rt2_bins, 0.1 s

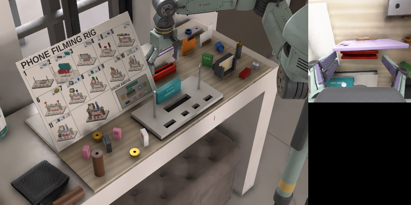R 701 103 65, 0 0 -100, -2 -100 0, 114. Base. Camera -235 953 1039, 56 -48 -68, -65 -76 0

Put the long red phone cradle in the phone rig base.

0 128 128 123 128 128 128 13 128 128 128
